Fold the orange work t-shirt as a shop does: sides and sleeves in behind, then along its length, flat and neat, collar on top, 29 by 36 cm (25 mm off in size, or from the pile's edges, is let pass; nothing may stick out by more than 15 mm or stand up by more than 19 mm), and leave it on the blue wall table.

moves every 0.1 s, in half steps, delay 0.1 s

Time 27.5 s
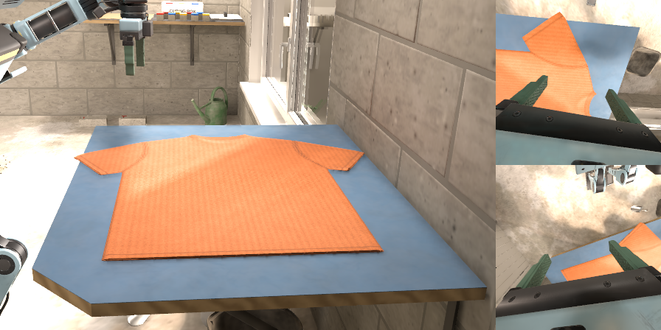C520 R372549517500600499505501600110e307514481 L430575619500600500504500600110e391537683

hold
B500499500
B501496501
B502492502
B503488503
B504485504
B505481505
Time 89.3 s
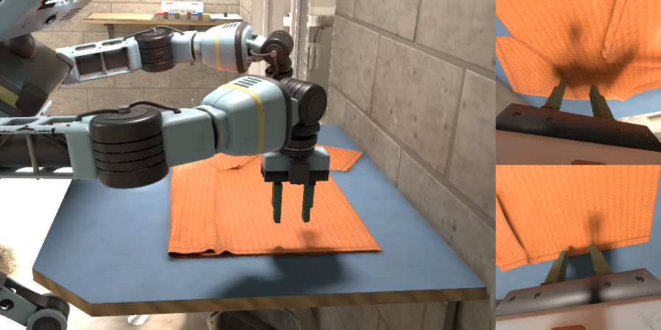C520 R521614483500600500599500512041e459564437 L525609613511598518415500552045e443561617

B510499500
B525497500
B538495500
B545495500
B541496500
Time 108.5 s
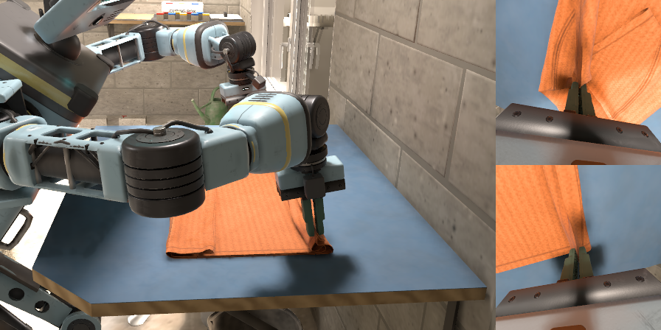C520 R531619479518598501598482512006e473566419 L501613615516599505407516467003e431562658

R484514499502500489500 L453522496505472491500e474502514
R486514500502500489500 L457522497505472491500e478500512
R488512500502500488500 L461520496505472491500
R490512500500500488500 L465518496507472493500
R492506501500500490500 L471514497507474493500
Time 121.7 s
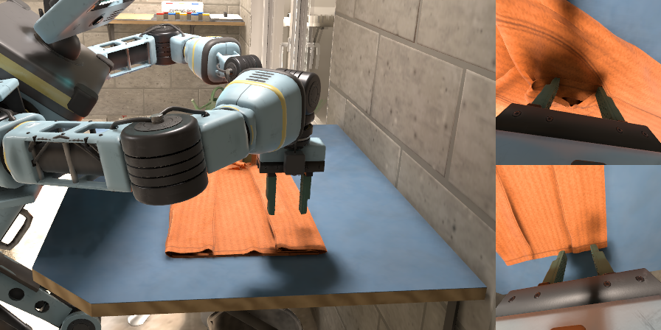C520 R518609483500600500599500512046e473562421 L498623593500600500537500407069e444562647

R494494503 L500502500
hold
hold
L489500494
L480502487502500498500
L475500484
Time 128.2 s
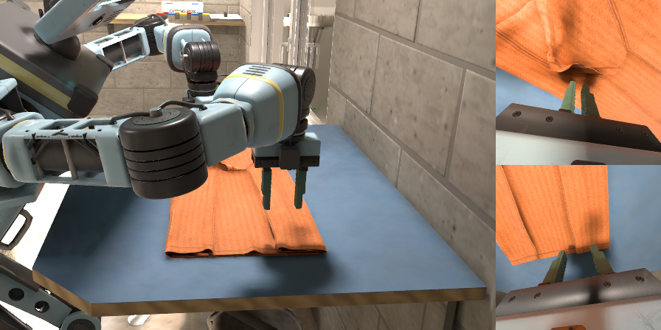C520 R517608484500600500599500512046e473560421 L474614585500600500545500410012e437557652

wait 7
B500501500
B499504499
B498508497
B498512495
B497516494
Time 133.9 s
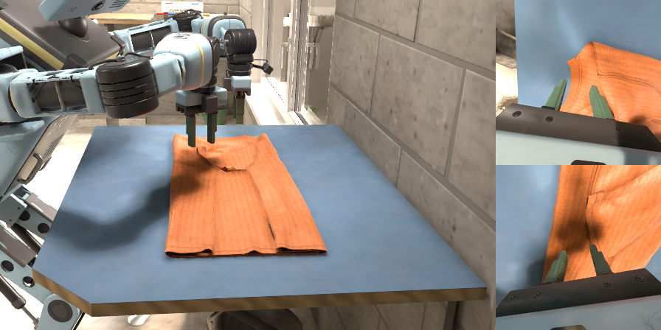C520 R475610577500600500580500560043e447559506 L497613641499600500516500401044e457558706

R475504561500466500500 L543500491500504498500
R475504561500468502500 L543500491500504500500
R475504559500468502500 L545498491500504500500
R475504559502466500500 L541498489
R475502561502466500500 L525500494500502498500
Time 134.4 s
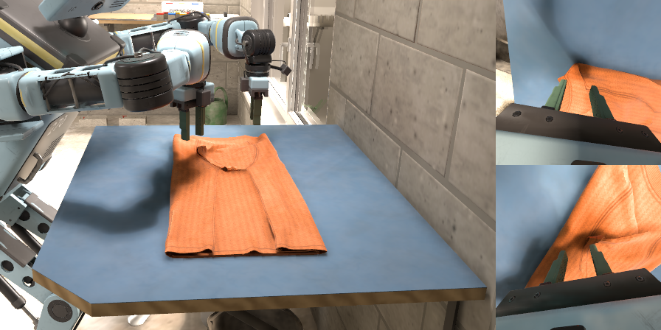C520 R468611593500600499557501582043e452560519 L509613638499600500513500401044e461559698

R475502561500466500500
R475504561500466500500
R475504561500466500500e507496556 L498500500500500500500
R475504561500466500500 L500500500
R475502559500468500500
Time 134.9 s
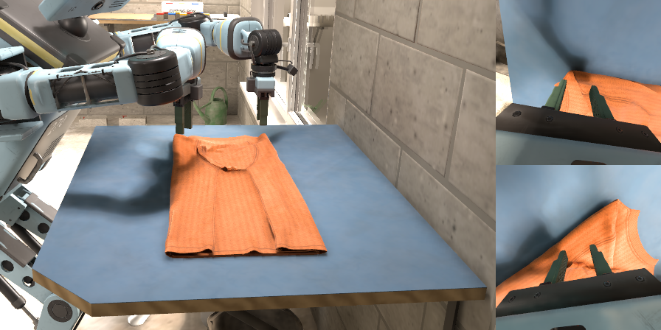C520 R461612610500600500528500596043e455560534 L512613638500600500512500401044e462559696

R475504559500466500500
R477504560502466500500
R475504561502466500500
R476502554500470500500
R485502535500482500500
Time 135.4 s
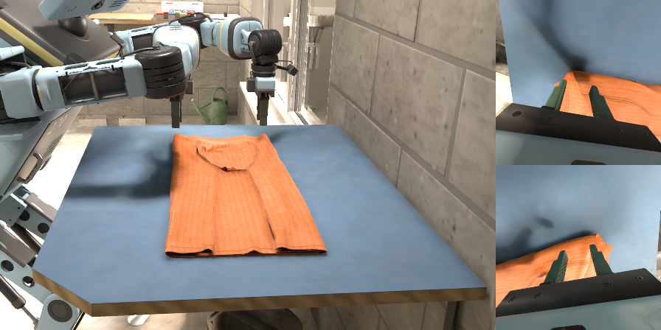C520 R455613626500600500497500600043e455561549 L512613638500600500512500401044e462559696

hold
R500500500
R500500498500500500500
R500502500500498500497 L500502500500500500497
R502514500498500498500 L500514498498500500500
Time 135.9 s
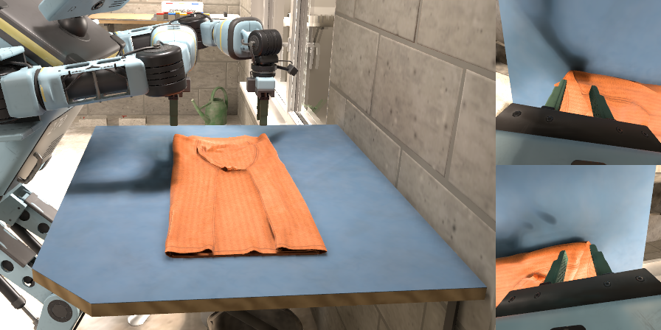C520 R453613631500600500489500599043e455561554 L512613638500600500512500401044e462559696

R506526499496500499500 L501528496496500501500
R508534499 L502534498496500499500e501514506
R508534499496500499500e501512506 L502534498494500499500e499510506
R508532497496500499500 L501534496
R506528499496500499500 L501530496496500499500
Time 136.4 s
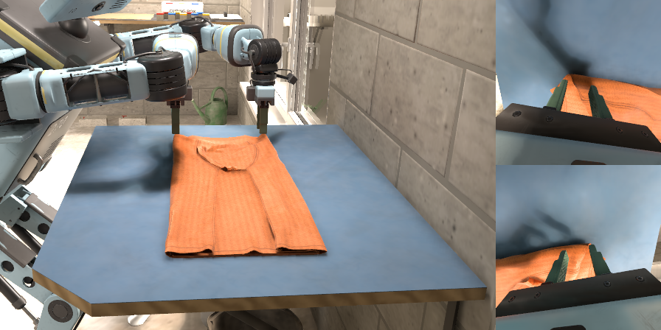C520 R454620630500600497488503599040e455564555 L513620637500600497512497401041e462562697

R504522499 L500522498
L500506500498500500500
hold
hold
hold
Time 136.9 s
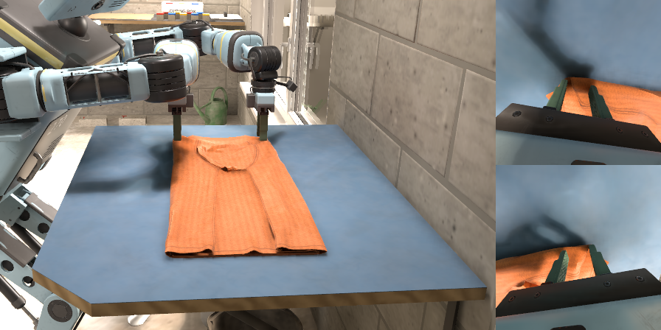C520 R455624630501600495488505599040e455566556 L513624637500600495511495401041e462564697

R502504500 L500504500
R502510498 L502510498
R500512498 L502514498
R500510498 L500512498
R500508500 L500508500
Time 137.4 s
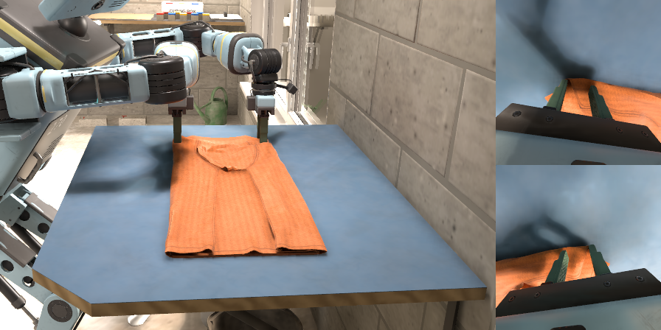C520 R455625630501600495488505599040e455566556 L513626636500600495511495401041e462565697

R500508500 L500510500
hold
hold
L500508500
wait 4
L500510500
R502506498500500500495 L500510498500500500494
R501506496 L499508496
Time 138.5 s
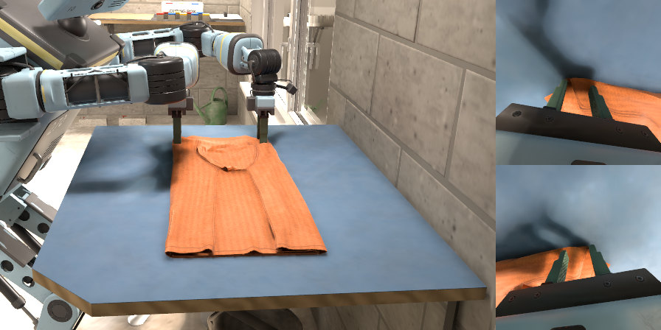C520 R455626630501600495488505599040e455567556 L513626636501600495511495401041e463565697

R501506496500500500495 L499508496500500502491
R501506496 L501508496
R501506496500500500494 L501510496500500500495
R503506493 L501510494
R501508496500500502494 L499508496500500502494
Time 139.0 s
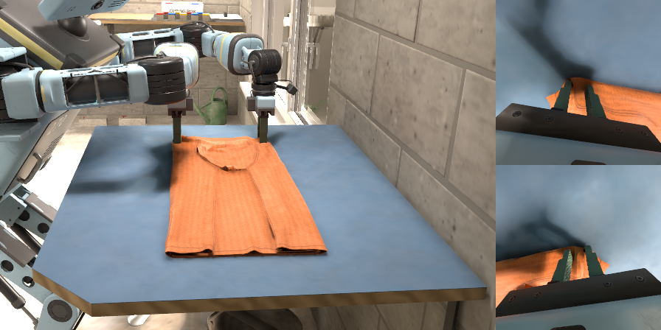C520 R455626629501600495488505599025e455567555 L513626635501600494512494401026e463566696

R501508494 L501508494
R501506496500500500494 L501510496502500502494
R501506494 L499510496
R501508496500500500494 L499510496500500500494
R501508496 L501508496
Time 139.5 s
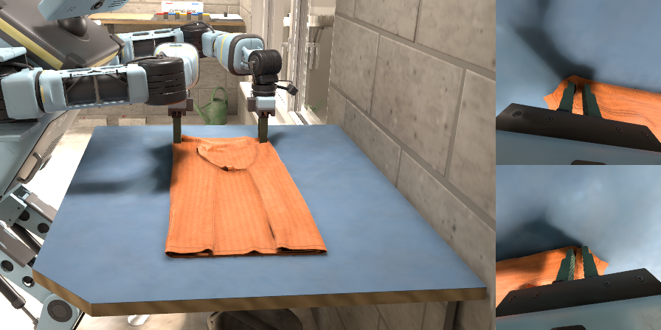C520 R455626628501600495488505599015e455567554 L513626634501600495512495401016e463565695

R501506494500500500496 L499508496500500502496
R503506493 L501510494
R503508493
L499510496
R501506496 L499508496
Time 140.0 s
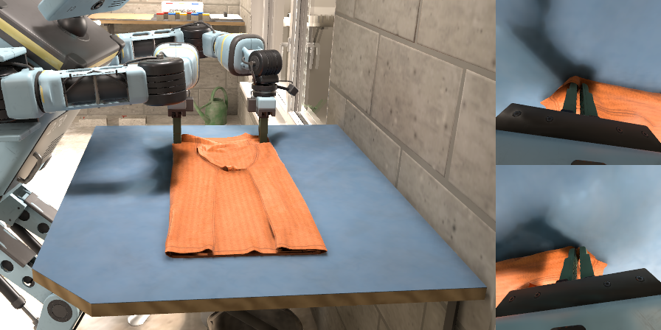C520 R456626627502600495488505599008e456567552 L513626633501600494512494401008e464566694

hold
L500510498
R502508498
hold
hold
R502506498
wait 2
R501498496503498504500 L502498498504502501500
R501488494507498505500 L501488496508502501500
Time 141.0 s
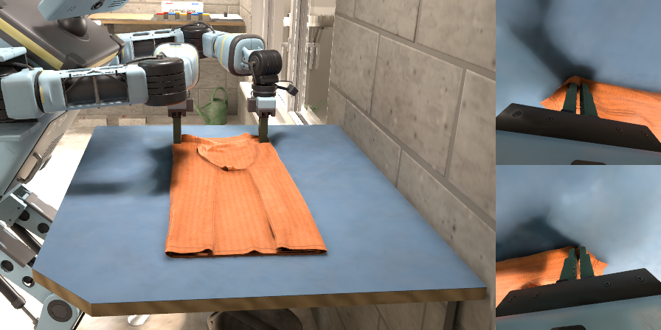C520 R456626626502600495489505599008e456567552 L513626632501600494512494401008e464566694

R500476490511500502500 L502478489512500502500
R500468488512500502500 L502470488514500502495
R501466484516500501500 L501468482516500501500
R503468479519500503500 L502468477518500501500
R504470473519500503500 L502470473519500503500
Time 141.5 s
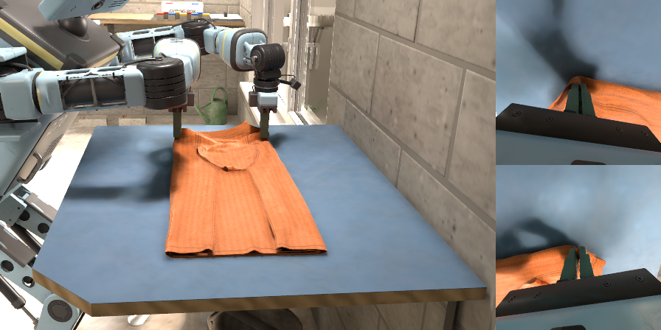C520 R456619623499600505488494599007e456566544 L514620630499600506511506401003e465561685

R502474475517500503500 L502474473517500503500
R501484484 L501484484510500500500
hold
R500500502500500500500
hold
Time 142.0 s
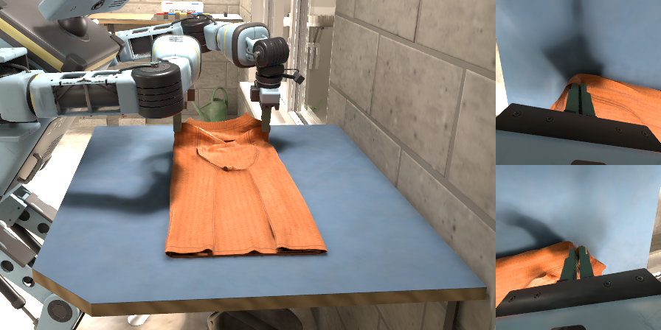C520 R456614618497599517488483598007e456567533 L514614625498598517511517402003e466558674

hold
hold
hold
L502502500
hold
hold
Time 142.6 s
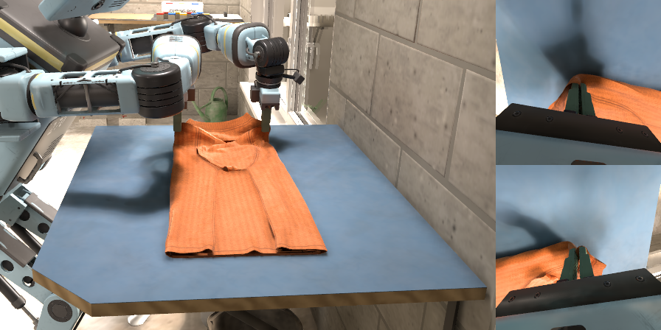C520 R456614619497599517488483598007e456567533 L515614625498599517511517402003e467558674

hold
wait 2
R500492490506500499500 L498490490504500501500
R503482479510502500500 L498480478508500501500
R503480471510502500500 L499476470510500500500
R504482473508500501500 L502480473510500500500
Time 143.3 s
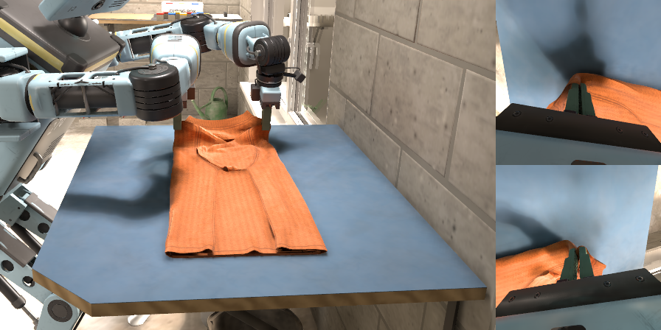C520 R457612616498598521489479597007e455567529 L514612622498598521511521403003e467557671

R502490486 L502488486506500501500
hold
hold
R500500500
hold
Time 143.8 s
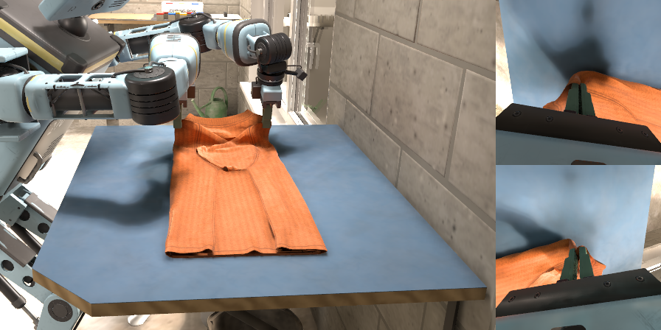C520 R457610613497597524489476596007e454567524 L515610619497597524511524404003e466556664

hold
B500498500
B501494500
B502489500
B504483500
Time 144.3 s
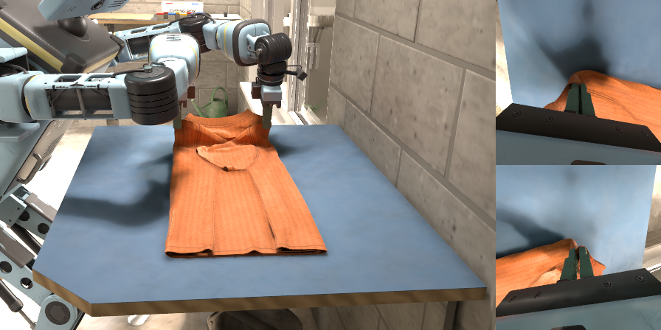C520 R457610612497597524489476596007e454567523 L515610618497597524511524404003e466556663

B505478499
B505473499
B506469499
B507466500
B507465500
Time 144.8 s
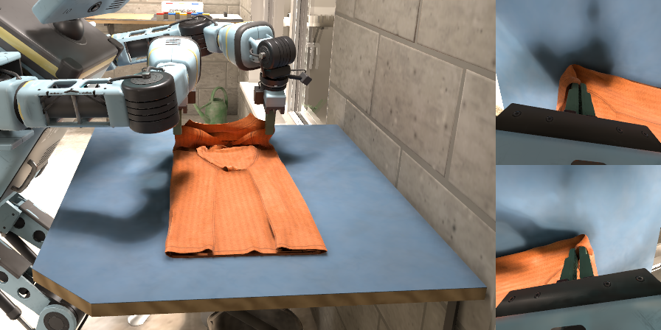C520 R459610597497597524489476596007e456567510 L516610603497597524511524404003e468556650

B507465500
B507465499
B507466499
B506468499
B505471500
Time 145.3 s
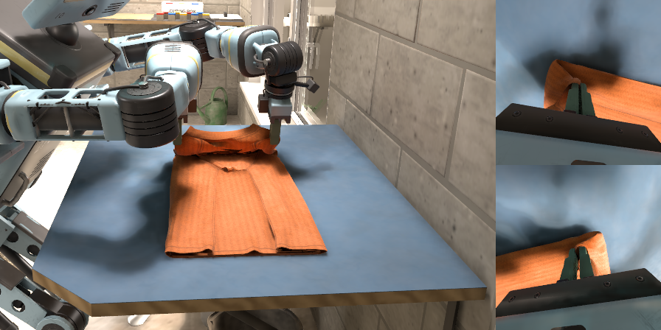C520 R461610578497597524489476596007e457567491 L518610584497597524511525404003e470556631

B505475500
B504481500
B503486499
B502492499
hold
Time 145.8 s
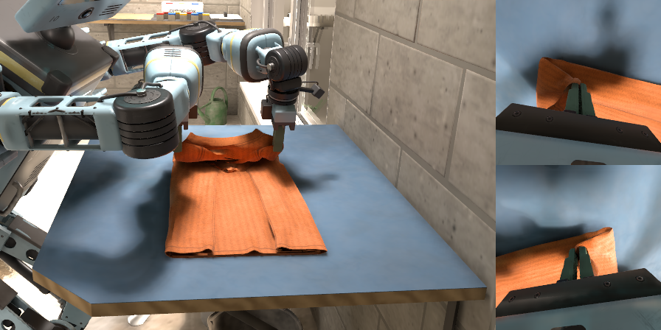C520 R462610566497597524489476596007e459567478 L520610572497597524511525404003e471556618

hold
hold
hold
hold
hold
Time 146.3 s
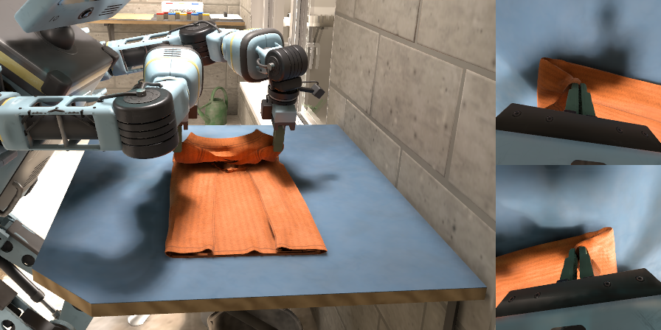C520 R462610566497597524489476596007e459567477 L520610572497597524511524404003e471556618

hold
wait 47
B500499500
B501496500
B502491500
B503487500
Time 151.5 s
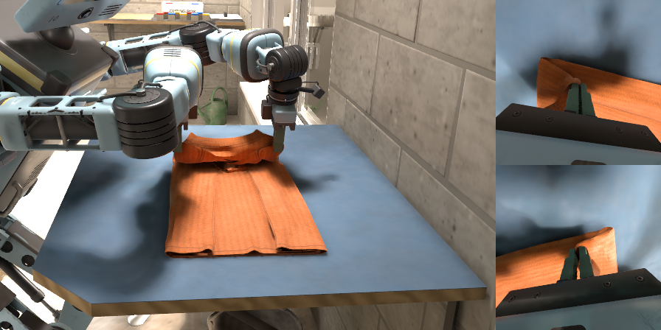C520 R462610565498597524489476597007e459567477 L520610571497597524511524404003e472556617

B504483500
B505479500
B505475500
B506471500
B507469500
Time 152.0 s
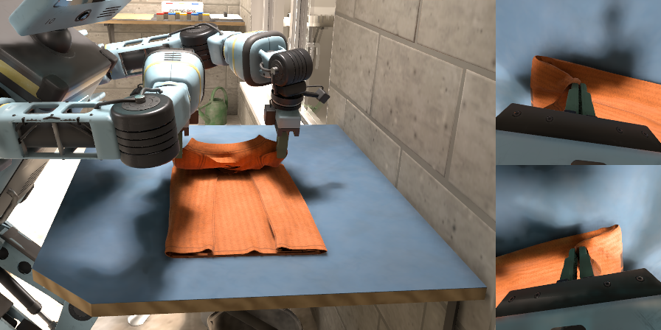C520 R463610554497597524489476597007e460567467 L521610560497597524511524404003e473556607

B507467500
B508465501
B508463501
B508462500
B508461500
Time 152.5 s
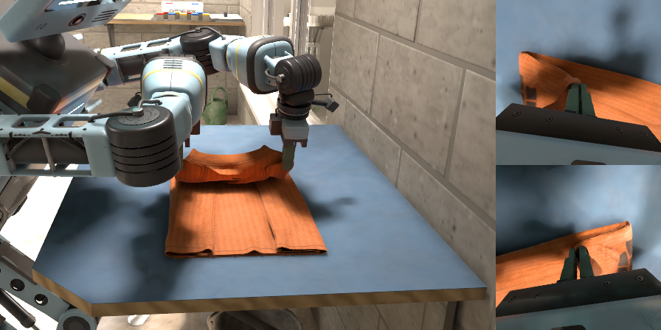C520 R466610535497597524489476596007e462567448 L523610541497597524511524404003e475556588

B509462500
B508463500
B508464500
B507466501
B507469500
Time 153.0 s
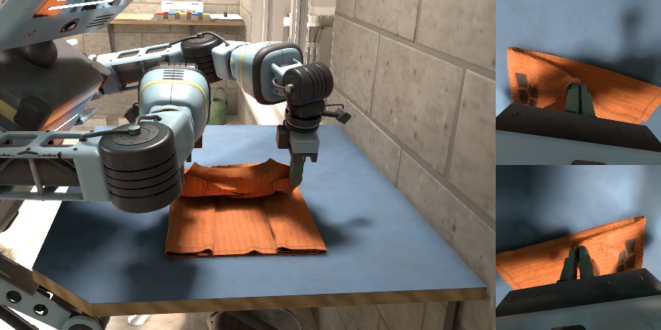C520 R468610515497597524489476596007e465567427 L526610521497597524511524404003e477556568

B506471500
B506475500
B505479500
B504482500
B503486500
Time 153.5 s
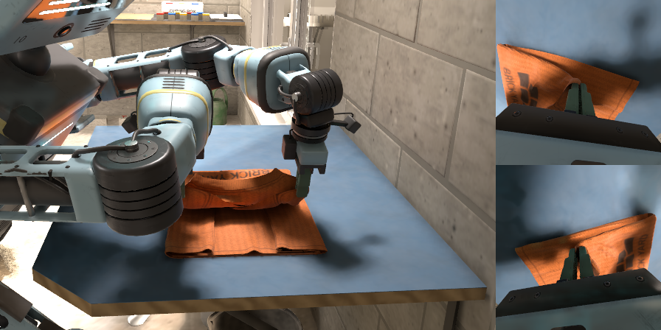C520 R470610501497597524489476596007e466567413 L527610506497597524511525404003e479556553

B502491500
B501495500
hold
hold
hold
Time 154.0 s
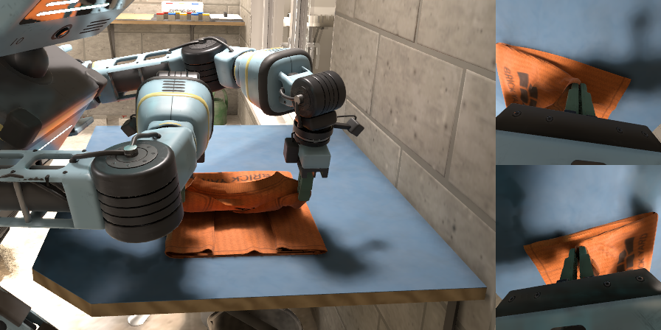C520 R470610497497597524489476596007e467567408 L528610503497597524511524404003e480556548

hold
hold
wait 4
R500510490502500500500 L503512491502500500500
R501522480504500501500 L503524483504498499500
R502530475504500501500 L502532477504498501500
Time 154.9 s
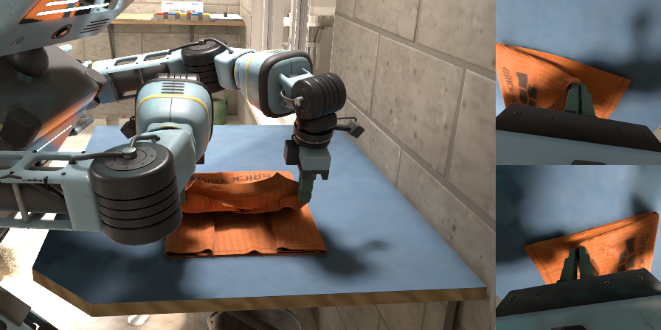C520 R470611496498597525489475596007e467568407 L528611502497597525511525404003e480557547

R503530479504500501500 L503530479504500501500
R503528481504498501500 L503530481504500499500
R501528482504500501500 L503528483504500499500
R501526484504500499500 L501526484
R502522488 L500522486
